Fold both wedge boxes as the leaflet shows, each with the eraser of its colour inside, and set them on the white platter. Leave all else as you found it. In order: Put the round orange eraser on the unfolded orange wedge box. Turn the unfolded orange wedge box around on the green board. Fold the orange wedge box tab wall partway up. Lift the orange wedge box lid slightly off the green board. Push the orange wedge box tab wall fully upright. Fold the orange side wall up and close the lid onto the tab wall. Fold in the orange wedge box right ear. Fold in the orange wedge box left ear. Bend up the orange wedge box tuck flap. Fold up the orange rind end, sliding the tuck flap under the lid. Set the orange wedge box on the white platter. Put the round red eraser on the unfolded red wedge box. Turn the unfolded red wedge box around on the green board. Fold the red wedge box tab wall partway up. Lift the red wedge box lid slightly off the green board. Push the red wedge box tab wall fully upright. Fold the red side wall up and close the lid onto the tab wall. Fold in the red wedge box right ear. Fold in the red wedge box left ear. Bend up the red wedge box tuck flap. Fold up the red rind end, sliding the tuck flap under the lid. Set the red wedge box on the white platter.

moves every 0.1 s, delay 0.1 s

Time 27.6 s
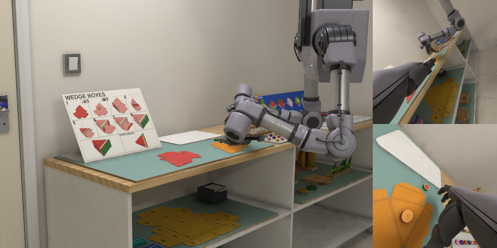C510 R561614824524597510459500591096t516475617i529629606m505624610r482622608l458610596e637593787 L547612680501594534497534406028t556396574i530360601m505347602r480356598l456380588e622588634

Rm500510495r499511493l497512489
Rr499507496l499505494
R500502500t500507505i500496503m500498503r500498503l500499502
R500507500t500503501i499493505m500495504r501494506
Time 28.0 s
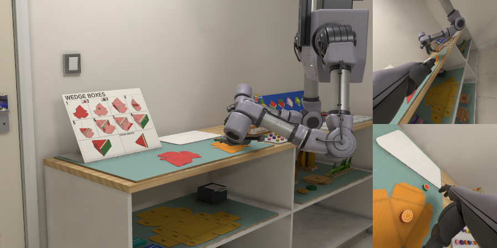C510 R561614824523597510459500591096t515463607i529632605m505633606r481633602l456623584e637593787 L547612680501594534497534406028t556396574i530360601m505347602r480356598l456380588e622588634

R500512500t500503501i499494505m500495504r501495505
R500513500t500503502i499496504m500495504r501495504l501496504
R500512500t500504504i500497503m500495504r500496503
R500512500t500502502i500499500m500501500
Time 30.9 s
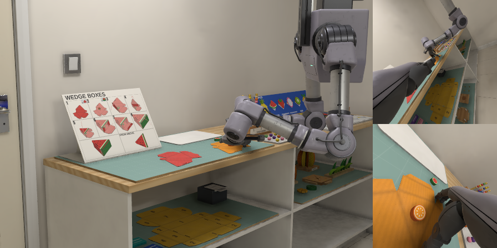C510 R561626823523597511463498593096t515478619i527613621m505613622r483611619l459606601e639593782 L547612680501594534497534406028t556396574i530360601m505347602r480356598l456380588e622588634

R498500499500492500500t500501500i500497501m500497501r500501500l500500499
R496500500500487500500t500501501i500498501r500502499l500502499
R494500500500484500500t500501501
R493501499500482500500
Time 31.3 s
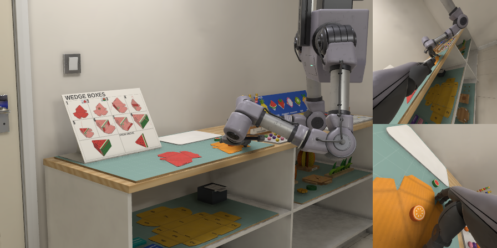C510 R560626823522597514453498588096t515477618i527611621m505610623r484610620l460605601e641593783 L548612680501594534497534406028t556396574i530360601m505347602r480356598l456380588e622588634

R492501498500481500500t500505501i500496502
R493501497500480500500t500506501i500497502
R492501497499480500500
R492501496499480500500t500504501
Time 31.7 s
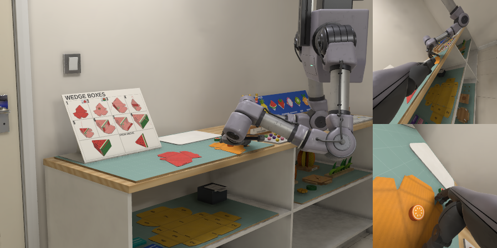C510 R557626823517597519431498573096t515480619i526609622m505609623r483610619l459606601e645592785 L547612680501594534497534406028t556396574i530360601m505347602r480356598l456380588e622588634

R492501496500480500500t500503501i500497501
R492502495500480500500
R492502496500481500500
R492502495499480500500t500502500
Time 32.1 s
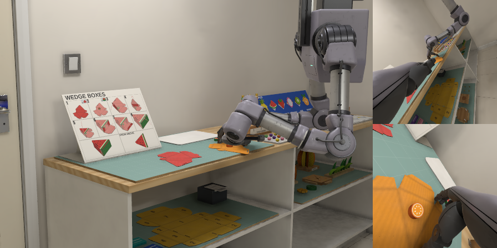C510 R553626821511596524414498550096t515484620i526608623m505609623r483610619l459606601e649590789 L547612680501594534497534406028t556396574i530360601m505347602r480356598l456380588e622588634

R491502495499480499500
R492502494499480499500
R492502494500480500500
R492502494500481500500
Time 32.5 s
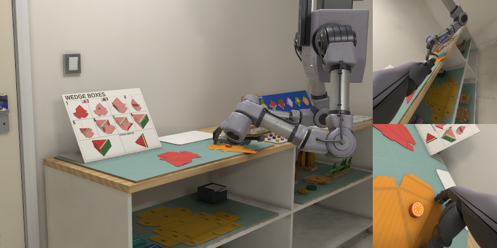C510 R549626819504596526403498524096t515485620i526607623m505609623r483610619l459606601e651589795 L547612680501594534497534406028t556396574i530360601m505347602r480356598l456380588e622588634

R492502494499480499500
R492502494499480499500
R493502494499480499500
R493502493500480499500
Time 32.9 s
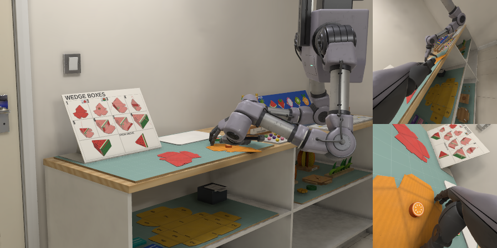C510 R545626817497596526400498496096t515485620i526607623m505609623r483610619l459606601e651587802 L547612681501594534497534406028t556396574i530360601m505347602r480356598l456380588e622588634

R493502493500481499500
R494502492499480499500
R494502493499480499500
R495502493500480499500
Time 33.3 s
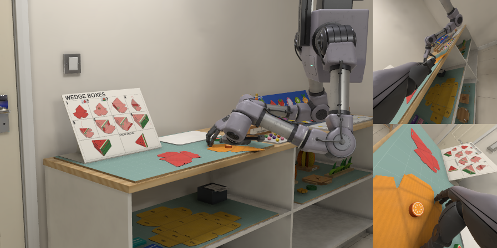C510 R542626814490596524405498468096t515485620i526607623m505609623r483610619l459606601e650584810 L547612680501594534497534406028t556396574i530360601m505347602r480356598l456380588e622588634

R495502493500480499500
R496502493500481499500
R497502494500482499500
R498502494499486499500
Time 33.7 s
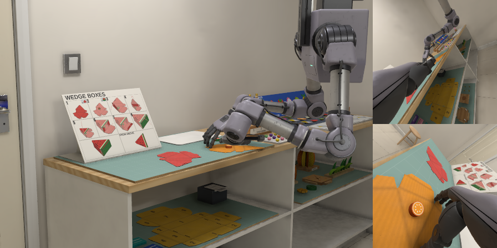C510 R539626811483596521418498443096t515485620i526607623m505609623r483610619l459606601e647581817 L547612680501594534497534406028t556396574i530360601m505347602r480356598l456380588e622588634

R499502495500489499500
R499500497500493499500t500498500i500502499m500502500r500502499l500502499
R499497499501495498500t500493498i501507496m500506497r499505497l499505496
R499487500t500491497i501510494m500509495r499507495l499505496
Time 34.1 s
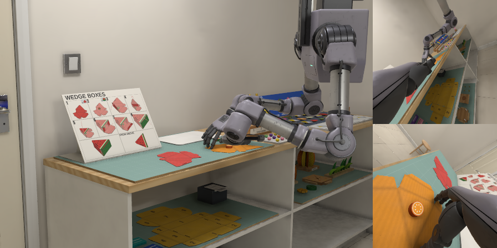C510 R538626809480596518429498430096t515485620i526607623m505609623r483611619l459606601e644580821 L547612680501594534497534406028t556396574i530360601m505347602r480356598l456380588e622588634

R499478500l499505496
R500475500l499505496
R500478500
R500487500r500501500
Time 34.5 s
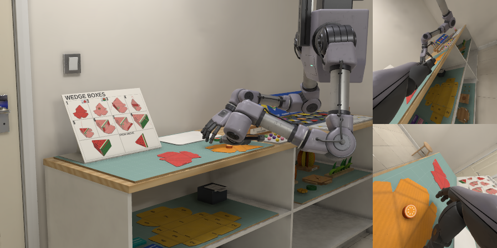C510 R538618809481596518430500428096t515476617i527617617m505618618r483617615l458610598e643577825 L547612680501594534497534406028t556396574i530360601m505347602r480356598l456380588e622588634

hold
hold
hold
Rl499502498
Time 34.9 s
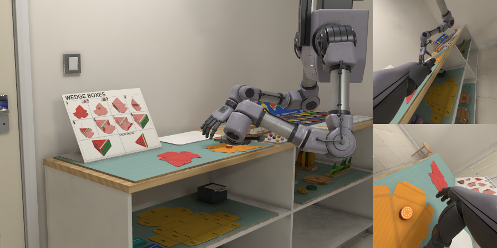C510 R538615809481597518430500428096t515476617i527617617m505618618r483618614l458611597e643575828 L548612680501594534497534406028t556396574i530360601m505347602r480356598l456380588e622588634

Rt501500501i500499502m500493502r500498501
Rt500504502i499495504m500467500r502481503l501494504
Rt500508504i499490506m500436480r505439492l507466510
Rt500511505i499489506m500437459r506427464l514434492
Rm500462462r504447449l513436462
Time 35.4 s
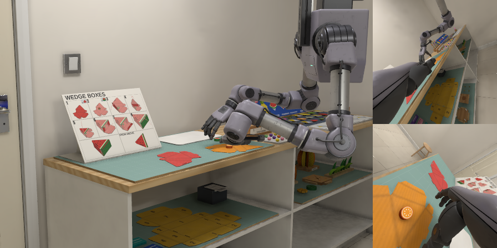C510 R538615809481597518430500428096t515480619i527612621m505582617r485593618l461601604e643575828 L547612680501594534497534406028t556396574i530360601m505347602r480356598l456380588e622588634

Rm500487475l507464456
Rm500497491l501491472
Rm500499495r500500495
R499500499t500502501i500498501l500500495 L498501500
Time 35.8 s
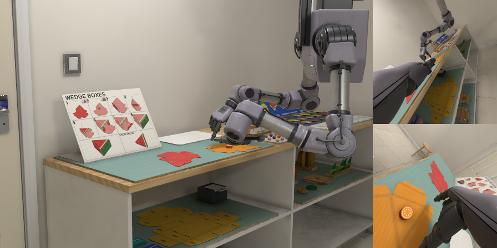C510 R538615809481597518430500428072t515487623i526605625m505544576r489540568l473537565e643575828 L547612680501594534497534406028t556396574i530360601m505347602r480356598l456380588e622588634

R495500493499499499500t500505501i500495501 L491504503
R489500485499498499500t500508501i499492501 L483509507
R480500475498496498500t500510501i499491500 L471515511
R474500467498495497500t500512501i499490500 L463520514
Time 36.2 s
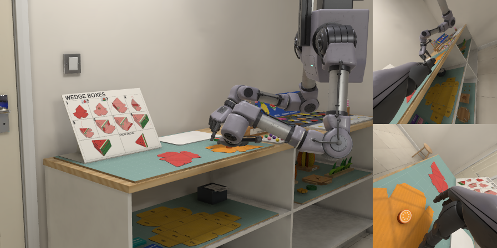C510 R535615805482597517432500427063t515493624i525598626m505544574r489540566l473537560e636582818 L543615682501594534497534406028t556396574i530360601m505347602r480356598l456380588e616590641

R471500462498494496500i499490496 L459521516500500500500
R471500460497493496500i499490491 L460520515
R471500459497493496500t500501496i500490487 L468517512
R470500459497494496500t500505492i500491488 L477512509
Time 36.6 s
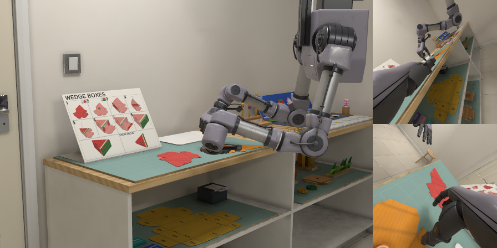C510 R525615791485598512438500422046t515504625i524585622m505544574r489540566l473537560e622590799 L528623687502594535497535406028t556396574i530360601m505347602r480356598l456380588e603590652

R471500459497494496500t500508488i499491492 L488507505
R471500460497494496500t500510486i500496497
R471500460498493496500t500510490i500497499
R471501460498493496500t500500501i500498500
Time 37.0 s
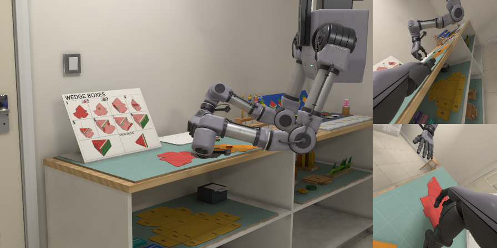C510 R512616771491599506446500416030t516514611i523574609m505544574r489540566l473537560e600589774 L522626690501594534497534406028t556396574i530360601m505347602r480356598l456380588e597588656

R470500459497494496500t500501502i500495499m500500498r500500498l500500498
R471500461497494497500t500501498i500499500m500499500r500500501l500500499
R472500463498494497500m500500501r500500501l500500501
R474501463498494497500t500502497m500500501r500500501l500500501
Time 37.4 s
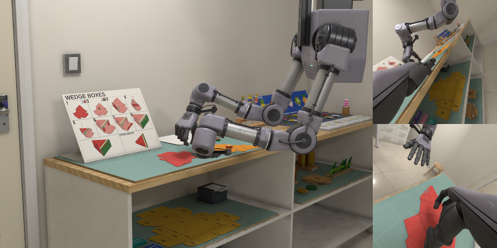C510 R502616756496600503453500412026t516516611i523571609m505544573r489540565l473537558e589583765 L522626690501594534497534406028t556396574i530360601m505347602r480356598l456380588e597588656

R479500471498496498500t500503499
R485500479498497498500
R493500490
hold
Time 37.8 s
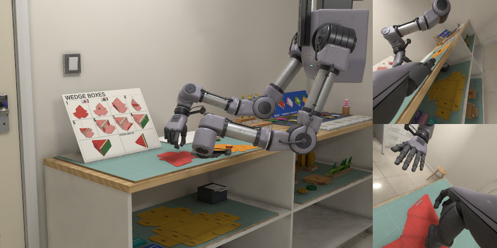C510 R493616743500600500460500408023t516520608i523572609m505544574r489540566l473537560e579576759 L522626690501594534497534406028t556396574i530360601m505347602r480356598l456380588e597588656

R500500500
hold
hold
B500500494
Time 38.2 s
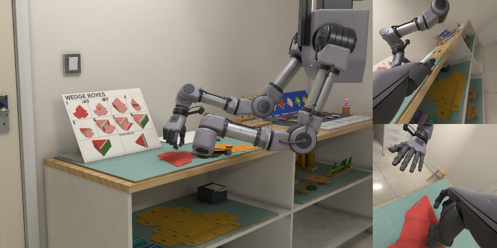C510 R492616742500600499460500408023t516520608i523572609m505544574r489540566l473537560e578575759 L522626690501594534497534406028t556396574i530360601m505347602r480356598l456380588e597588656

B499501482
B498503468
B498504455
B497505444
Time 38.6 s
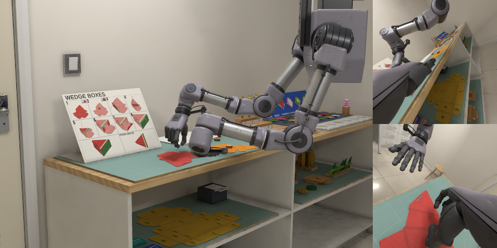C510 R494616751500600499454499411023t516520608i523572609m505544574r489540566l473537560e580575761 L520626697503594534491534406028t556396574i530360601m505347602r480356598l456380588e594588657

B497505436
B497506428
B497506423
B496507422
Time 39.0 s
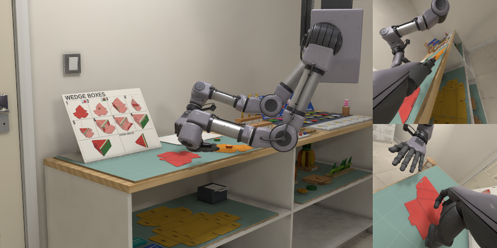C510 R504616776500600499438499422023t516520608i523572609m505544574r489540566l473537560e590575768 L519626717510594533473534410028t556396574i530360601m505347602r480356598l456380588e585588664

B496507423
B497507425
B497506430
B497505437
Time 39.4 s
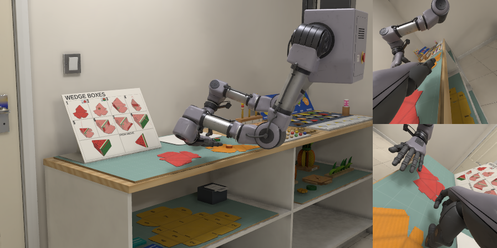C510 R521616801500600499422499437023t516520608i523572609m505544574r489540566l473537560e603575775 L523626740517594530454534418028t556396574i530360601m505347602r480356598l456380588e575588674

B498504447
B498503457
B499502470
B499501484
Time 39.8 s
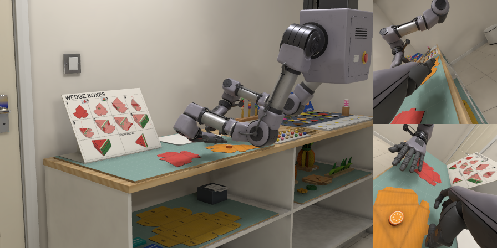C510 R535616815500600499414499450023t516520608i523572609m505544574r489540566l473537560e613575778 L528626755521594527443534426028t556396574i530360601m505347602r480356598l456380588e569588683

hold
hold
hold
hold
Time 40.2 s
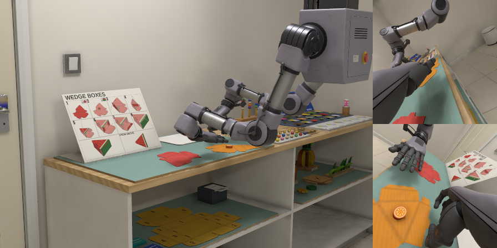C510 R537616817500600499413499451023t516520608i523572609m505544574r489540566l473537560e615575778 L529626757521594527441534426028t556396574i530360601m505347602r480356598l456380588e568588685

hold
hold
R497507503 L503504506
R494515506 L507508514500501499500
R493518509 L512512523499502498500
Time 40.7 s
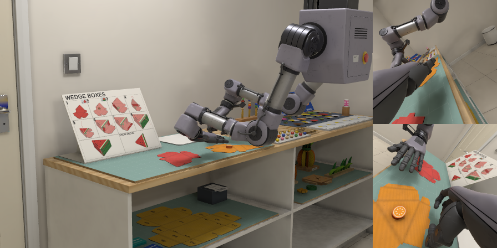C510 R536618817500600499413499451023t516520608i523572609m505544574r489540566l473537560e615575779 L529627758521594527441534426028t556396574i530360601m505347602r480356598l456380588e569588685

R493517509501499500500 L514514527499502498500
R493516506 L515515529499502498500
R495512504 L513515527499502498500
R498507502 L511514522
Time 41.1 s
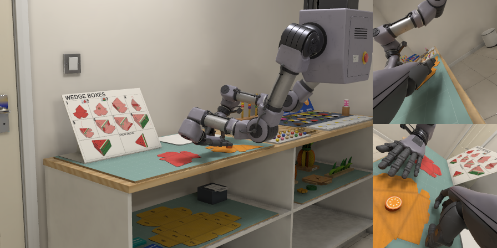C510 R533625820500600500413500450023t516520608i523572609m505544574r489540566l473537560e613572783 L535633770526593525440535428028t556396574i530360601m505347602r480356598l456380588e571587696

L508513515500501499500
R500501500 L505512508
L502511504
L500509502
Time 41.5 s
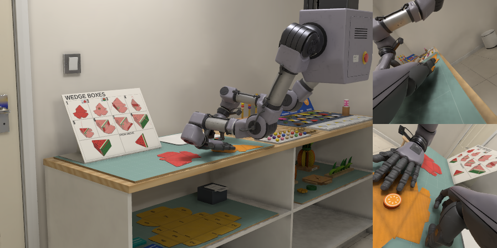C510 R533626821500600500413500450023t516520608i523572609m505544574r489540566l473537560e613571784 L538639776527593524440536429028t556396574i530360601m505347602r480356598l456380588e571584704

L500508501
L500509499499500501500i500498497
L500510499i500498497l500498497
L501509499
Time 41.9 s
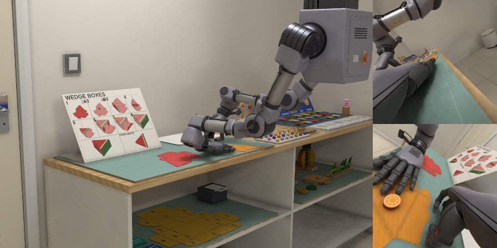C510 R532626821500600500413500450023t516520608i523572609m505544574r489540566l473537560e613571784 L538641776527593525440537430030t556396574i530357597m505345600r480354596l456378586e570584704

Li500500498
Li500500499m500503504r500502503l500500498
Li500503502l500500498
Li500501499m500504505r500503504l500500498
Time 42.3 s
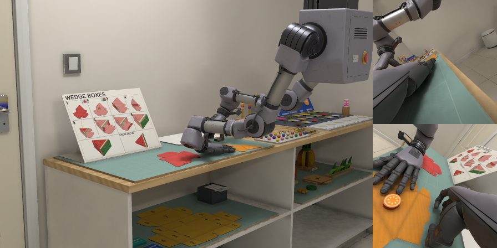C510 R532626821500600500413500450023t516520608i523572609m505544574r489540566l473537560e613571784 L538642776527592527440538430031t556396574i530356596m505344599r480353595l456378585e569584704

R501504500 Li500503502m500503504l500500498
R502508500 Li500500498r500504505l500500497
R503508498 Li500502500m500503503l500499496
R504505497 Li500501498l500500498
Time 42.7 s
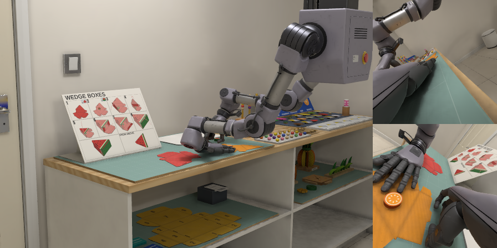C510 R533629820500600500413500450023t516520608i523572609m505544574r489540566l473537560e613572784 L538642776528592527440538430032t556396574i531355594m505344599r480353595l456377583e569584704

R504502496 L501505499i500499497m500504504r501505506l500498496
R504500496 Li500500499m500506507r501506506l500499500
R503500497 Li500500501m500507507l500500501
Li500499500r501507507l500500501
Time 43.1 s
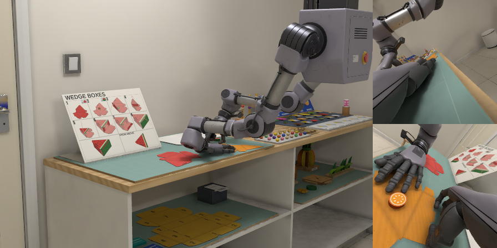C510 R534629819500600500413500450022t514521608i523572609m505544574r489540566l473537560e614573782 L538642776528592527440538430032t556396574i531355592m505344598r480353594l455376581e569584704

Li500499501m500507508r501506507l500502503
Rt501501500i500499500 Li500501503m500509510r501505506l500502503
Rt501504500i499495500 Li500503504
Rt501508500i499492500 Lm500507508r501506507
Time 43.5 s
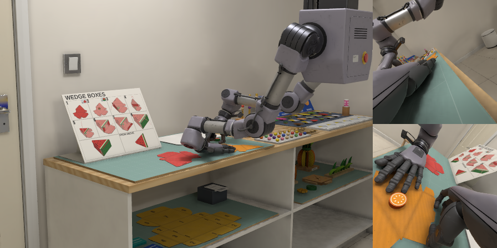C510 R534629819500600500413500450022t514521608i523572609m505544574r489540566l473537560e614573782 L538642776528592527439538430031t556396574i531355594m505345599r480353595l456377584e569584704

Rt501511500i499489500 Li500502503m500507508r501507507
Rt501502500i500499499 Li500501502m500508509r501507508l500501502
Rt501499499i500498498m500500499r500500499l500500499 Li500502503
Rt501500498i500497497m500500497r500500497l500500497 Lm500509510r501507508
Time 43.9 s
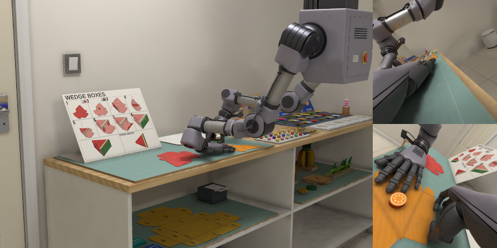C510 R534629819500600500413500450012t515528608i523566610m505544574r489540566l473537560e614573782 L538642777528592527439539430031t556396574i530355596m505345600r480354596l456377585e569584704

Rt501503498i500495498 Lr501507508l500500501
Rt500504499m500500497r500500497 Li500502502
Rt500505499i499494498m500500497r500500497l500500498 Lr501508508l500501501
Rm500500497l500500498 Li500502502m500509510l500501501
